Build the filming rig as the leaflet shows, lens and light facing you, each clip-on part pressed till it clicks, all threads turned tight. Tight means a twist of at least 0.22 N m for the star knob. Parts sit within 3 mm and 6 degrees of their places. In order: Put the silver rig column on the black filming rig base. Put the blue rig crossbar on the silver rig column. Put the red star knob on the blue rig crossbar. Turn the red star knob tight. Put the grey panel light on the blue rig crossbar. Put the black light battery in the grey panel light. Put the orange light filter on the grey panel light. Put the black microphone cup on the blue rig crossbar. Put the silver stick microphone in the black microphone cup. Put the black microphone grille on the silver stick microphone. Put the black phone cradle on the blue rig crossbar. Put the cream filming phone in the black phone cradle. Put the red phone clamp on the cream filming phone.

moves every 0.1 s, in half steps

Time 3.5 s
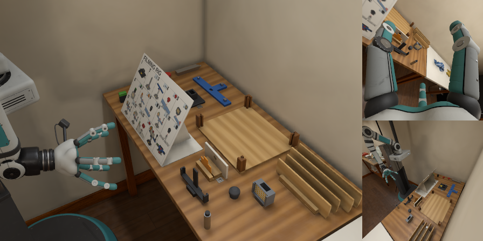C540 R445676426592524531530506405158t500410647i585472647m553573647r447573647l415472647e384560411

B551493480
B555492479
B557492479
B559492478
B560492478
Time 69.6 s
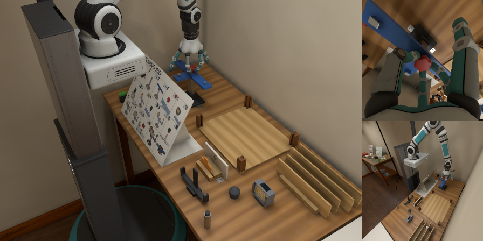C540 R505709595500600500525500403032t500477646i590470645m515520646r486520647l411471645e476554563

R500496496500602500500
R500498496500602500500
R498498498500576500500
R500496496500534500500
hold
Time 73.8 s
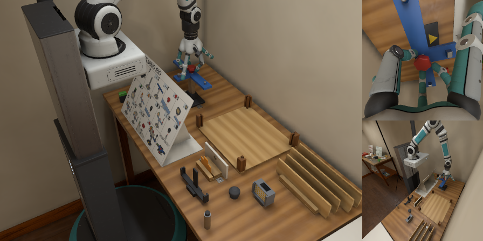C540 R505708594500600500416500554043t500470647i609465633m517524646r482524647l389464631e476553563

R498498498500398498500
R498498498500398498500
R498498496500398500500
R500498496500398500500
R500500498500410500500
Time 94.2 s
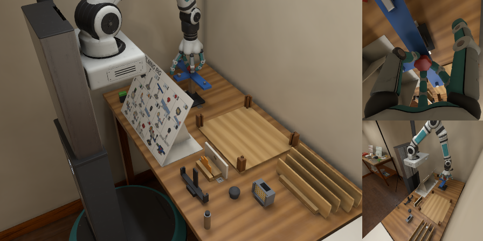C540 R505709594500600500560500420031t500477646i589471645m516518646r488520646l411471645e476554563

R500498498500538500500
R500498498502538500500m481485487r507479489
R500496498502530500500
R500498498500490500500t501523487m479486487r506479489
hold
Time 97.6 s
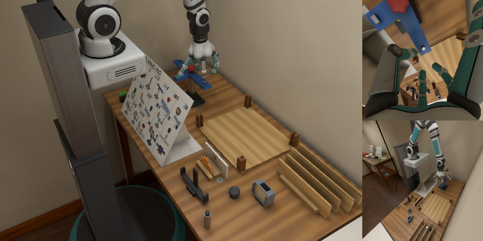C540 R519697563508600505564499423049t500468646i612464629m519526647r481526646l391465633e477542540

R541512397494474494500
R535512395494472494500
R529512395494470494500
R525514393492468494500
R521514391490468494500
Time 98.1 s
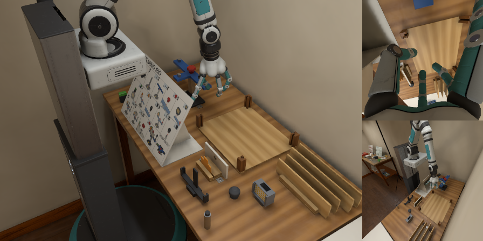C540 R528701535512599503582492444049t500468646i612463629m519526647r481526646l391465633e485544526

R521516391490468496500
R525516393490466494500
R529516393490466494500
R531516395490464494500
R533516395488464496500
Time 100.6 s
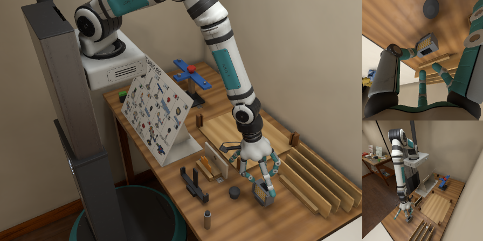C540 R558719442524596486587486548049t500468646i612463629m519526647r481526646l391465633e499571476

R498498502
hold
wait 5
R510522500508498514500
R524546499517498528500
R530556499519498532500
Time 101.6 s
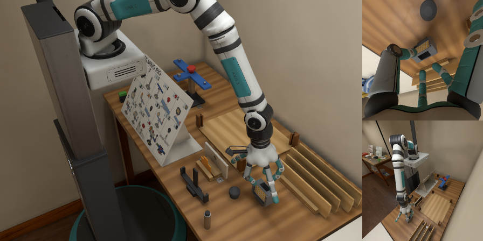C540 R561726442511599494588494548049t500468646i613463629m519526647r481526646l391465633e502578475

R526554497517498528500
R514552500510500518500
R502544502
R496524502
hold
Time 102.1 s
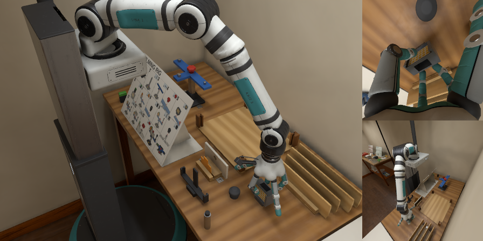C540 R564737442500600500588500548049t500468646i613463629m519526647r481526646l391465633e507596473

R498498500
hold
Rt500501500m498498500r501499500
R498500502t500505500m496495500r503496500
Rt500508500m495493499r505493500
R498500500t500510500m494491499r506492500
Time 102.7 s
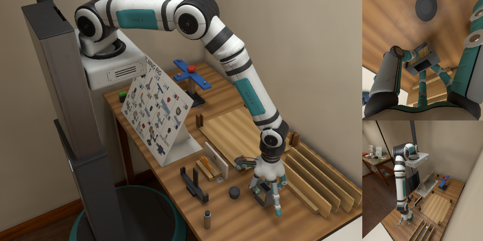C540 R564738442500600500588500548037t500474646i613463629m515521647r484522647l391465633e507596473

R498500500m497496500r506492500
Rt500502500r503496500
Rt500506497i499500501m497495497r503496497
Rt500518490i497501503m490486491r508487491l499499499
Rt500527482i495502504m485479485r513480485l502500501
Rt500529480i494502505m485478484r514478484l504501504
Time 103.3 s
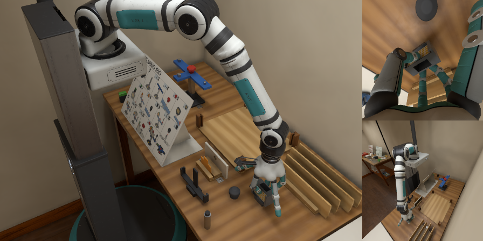C540 R564738442500600500588500548028t500478646i610464631m512518646r488518646l393465634e507596473

R498498500i494502505m486478484l505502504
Ri494502505m487477484r514478485l504502503
Ri494502504l504502503
Ri494502504l505502503
R498494502i494502504l504501503
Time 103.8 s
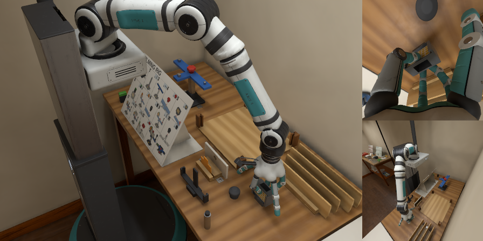C540 R564738442500600500588500548027t500479645i601467638m511518646r488518646l400468640e507596473

R496470506496500494500i493502504m488477484l504501502
R496442514494502486500i493502504r513478485l503501502
R495422536489506476500i494502503l501500500
R492418560487506470500i495502503r512477485l502501501
R490424578489504468500
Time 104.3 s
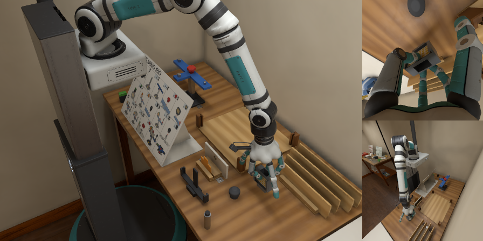C540 R564723450516598492588489546027t500478645i592470643m512518646r489518646l404469642e503576479

R490438588491504468500i497501502m488476484l503501502
R490456580495502476500
R492472564498500484500
R496480558500500488500
R496478568504500488500l499500499
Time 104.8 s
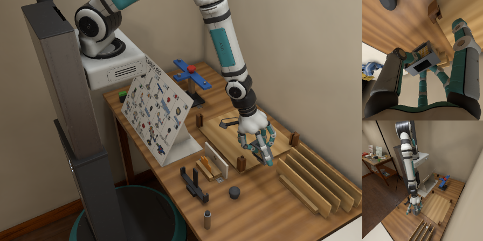C540 R562712469536593487585473545027t500478645i589471645m512518646r488518646l407470644e499562491

R492470588506500486500
R487468602506500486500
R485468608508498488500m489476484r511477485l502500501
R483470606510498490500
R481472605512498492500
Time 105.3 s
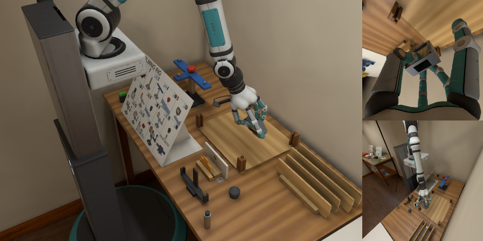C540 R560704496546588493581461543027t500478645i589471645m512517646r488518645l408470644e496554506

R479474605514498494500
R475474605514498496500
R473474605514498498500
R471476603514496500500
R469476601514496500500
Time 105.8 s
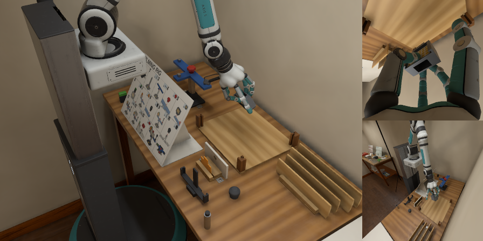C540 R553698526549587504579453539027t500478645i589471645m512517646r488518645l409470645e490547520

R465476601514496502500
R461478601514496502500m490475484r510476485
R457478599514496504500
R457476597512496506500
R453478595510494510500
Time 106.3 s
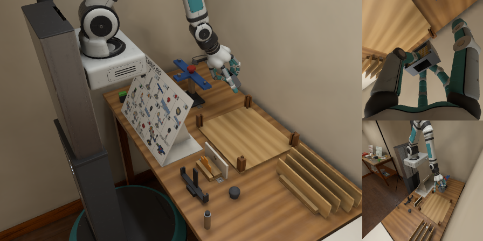C540 R542692553547587515579451536027t500478645i589471645m512517646r488518645l409470645e480542532

R448478593510494510500
R446478591510494512500
R444478592508494514500
R442478590506494514500
R438478588504494514500
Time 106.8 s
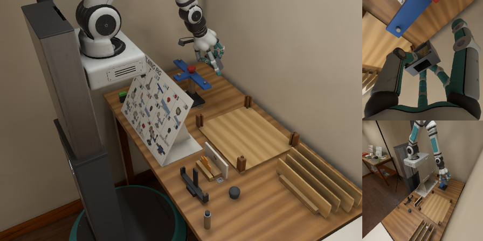C540 R527687579536590524583457536027t500478645i589471645m512517646r488518645l409470645e469537540

R434476588502494514500
R432480588498494516500m490475484r509476485
R428484586494492518500
R426492588491492520500
R426506586485492522500
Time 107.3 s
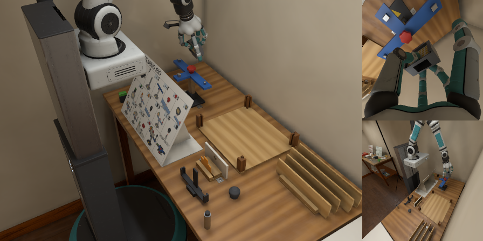C540 R508683603520595522586472542027t500478645i589471645m512517646r488517645l409470645e460536548

R428518582479492523500
R432526576475492525500
R446534561477496523500
R469544535482500514500
R488540510488500508500
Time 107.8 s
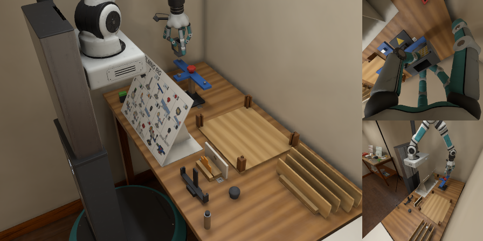C540 R492692620502600502587498549027t500478645i589471645m512517646r488517645l409470645e461547566

R498520498m491475484r508476485
R500502496
hold
hold
hold
hold
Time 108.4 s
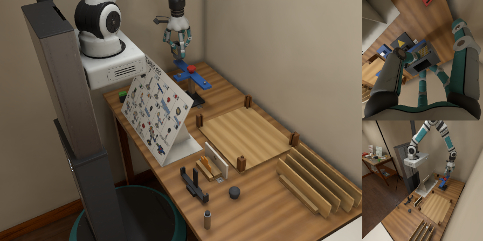C540 R492694620500600500587500549027t500478646i589471645m512517645r488517645l409470645e462549568

R500498496
hold
R500496496
R500496496m492475484r508477486
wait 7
R502500496500502502500r507476486
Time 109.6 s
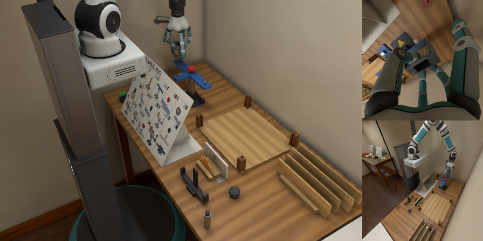C540 R492694620500600500587500549027t500478646i589471645m512517645r488517645l409470645e462549568

R504504496500504502500
R504508496500504502500
R502508498
R500508498
R498508496m493475485
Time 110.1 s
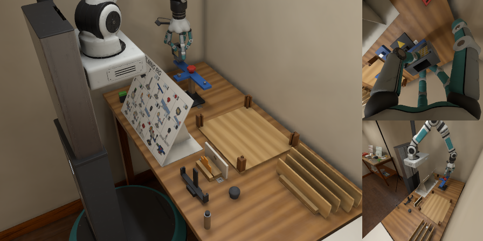C540 R492697620498600500588501547027t500478646i589471645m512517645r488517645l409470645e463551569

R498510496
R500510496
R500512496
R498512496
R498514496r506477487
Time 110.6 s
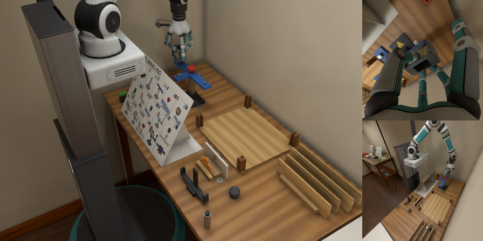C540 R492699620499600500588501547027t500478646i589471645m512517645r488517645l409470645e464552570

R498518496
R498520494
R498518494
R498520494m485480485r515480485
R500498498500500500500
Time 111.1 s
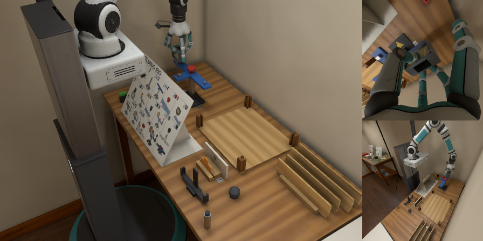C540 R492700620499600500588501547026t500478645i589471645m511517645r489517645l409470645e465553571

R500498496
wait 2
R500500496
hold
R500500494t500522487m489483489r510484489
Rt500508496m496494497r504494497
R500498494t500499500m500501500r500500501
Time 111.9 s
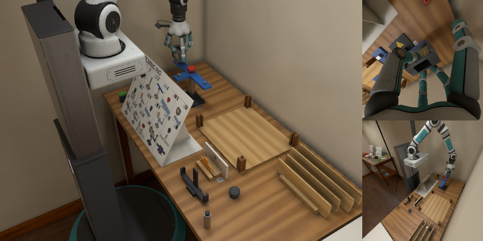C540 R492700620499600500588501547028t500477645i589471645m512518645r489518645l409470645e464553571

Rr500501500
R498498496m500501500r499500500
R498496496t500500499r499500499
Rt500498500m502502500r498502500
Rt500497499m503502499r497502499
Rt500497500r497502499
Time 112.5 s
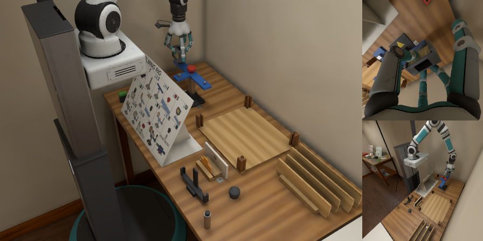C540 R492700620499600500588501547035t500473645i589471645m514521645r487521645l409470645e464552570

R500498498t500499500m501501500r498501500
Ri507498496m501502501r498502501l494498497
Rt500499501i513496492m502502501r498502501l488496492
R498482498502498500500t500500501i523492484m501499501r499499501l480494485
R498454498504496498500i518494487m500499500r499499500
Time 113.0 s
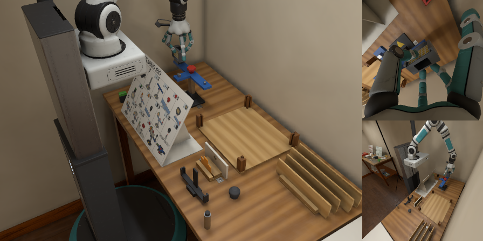C540 R492697620499600501588501548039t500472646i606466635m516522646r484522646l394465635e464552570

R484440502512490492500t500510496i507497495m495492497r505493497l493498495
R458444513520478485500t500501501i504499497m500499501r501499501l496499496
R433458522524466483500t500504499i501500500m498497499r502497499l500499500
R417474524522458485500t500510495i497501503m494492496r506492496l503501502
R406494517516454488500t500498501i501500499m501502501r499502501l497499497
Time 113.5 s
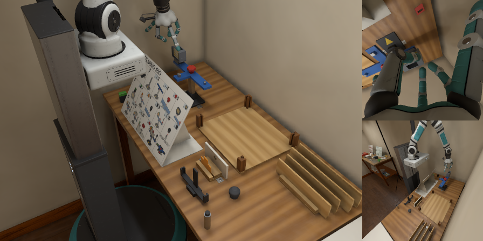C540 R477686626508598520570480569021t500482642i610464632m511515643r489515643l391464632e452540561

R402516507508450490500l497499497
R404534493502450492500
R409546480494452496500i503499497l499500499
R413552472488452498500
R417552466486452498500
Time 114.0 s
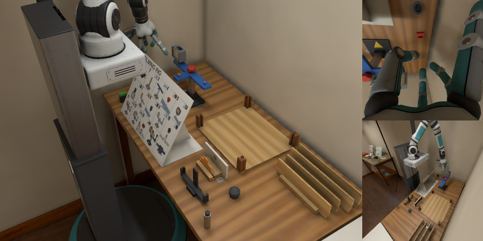C540 R452697622504598519530481594036t500474646i611464631m515520647r485521646l387463629e442542567

R421552458482452498500
R423554450480454501500
R427552448476454501500
R433550446474456497500
R437550446472458497500
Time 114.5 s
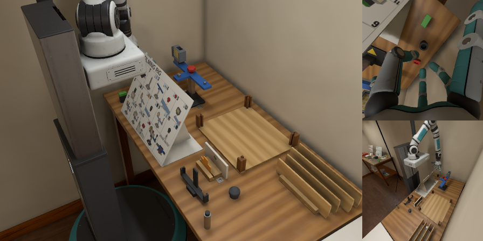C540 R432712608503600498487502599036t500474647i611464631m515520647r485521646l387463629e432551578

R438550444470460497500
R447546445474464497500
R457538451482470496500
R473526465488480498500
R490510482
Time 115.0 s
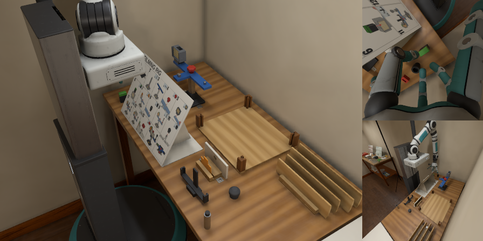C540 R421722596509598481461521590036t500474647i611464631m515520647r485521646l387463629e419561586

R500502496500498502500
hold
R500498498500500500500
hold
hold
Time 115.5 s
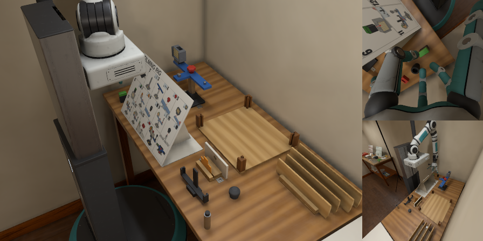C540 R421722596508598481461521590036t500474647i611464631m515520647r485521646l387463629e419562586

R502522498
R504548498
R504556498
R504554498500502500500
R504552494
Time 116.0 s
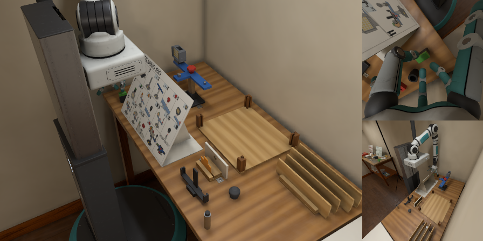C540 R421735596508598480462522590036t500474647i611464631m515520647r485521646l387463629e419572592

R504548494
R502528496
R500508496
hold
hold
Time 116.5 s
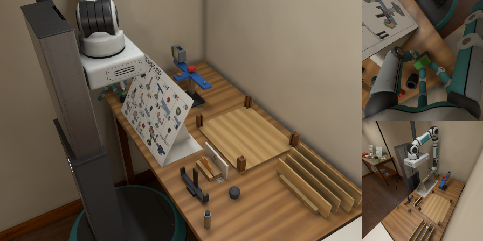C540 R422741595508598480462521590036t500474647i611464631m515520647r485521646l387463629e418578596

R502500498t500502500i502499498m499499500r500499500
Rt500505500m497496500r503496500
R500502500t500508500m495493500r505493500
R500502500t500510500m494491500r506491500
Rt500503499m498497499r502497499
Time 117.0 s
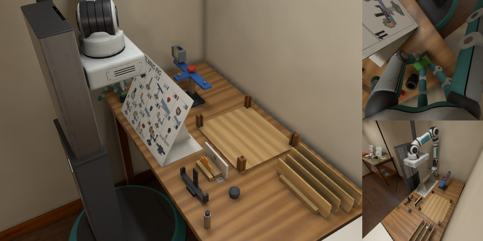C540 R422741595508598480462521590020t500482647i613463629m510514647r489515647l387463629e418579596

Rt500512493i498501502m493490494r507491494l504501503
Rt500523484i495501504m488483486r512484487l506502505
Rt500528479i493502506m485478482r514479483l506502505
R500496498t500526481i493502506l506502505
R500486498i495502504r512480485l506502505
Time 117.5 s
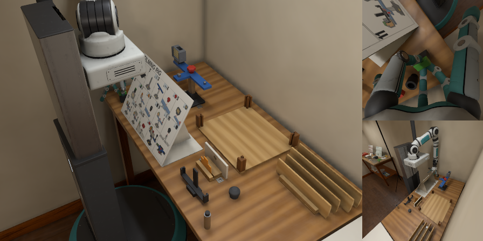C540 R422741595508598480462521590014t500486644i603466637m508513645r492514645l395466635e419579596

R500474500t500525482i497501502r511479485l506502504
R498470500i497501502m488478483l506502504
R498470500i498501502l506502504
R500482500i496501502l507502504
Ri498501501l507502504
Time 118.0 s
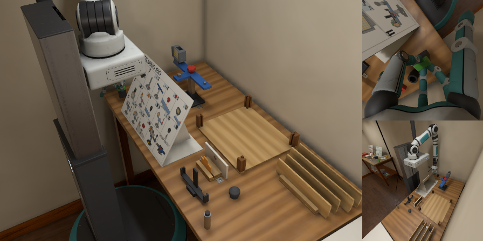C540 R421735596508598481462521590014t500486644i597468642m508513645r492513645l404469641e419573593

R500498498i500500499l507502504
hold
R504494500502502500500
R518476514506512502500
R535454529512524504500m489477483r510479485l502501501
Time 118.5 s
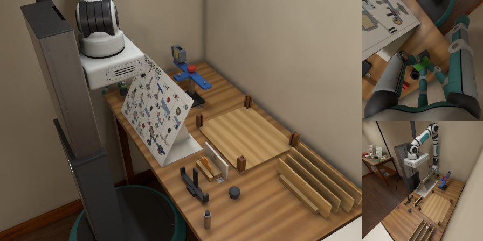C540 R424731598506598483467518593014t500486644i595469643m508513645r492513645l410471645e421571592

R549436543518534504500
R557426546524540503500
R561424548526542503500
R563424546524544503500
R567426542522544501500
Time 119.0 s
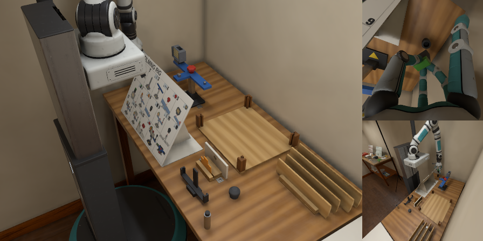C540 R440712612500600504505496600014t500486644i595469643m508513645r492513645l411471645e436553580

R569426540520544499500
R569424536516546500500t500525483m489476483r509478485
R571424532516546500500
R573424526514544500500
R575422520510544502500
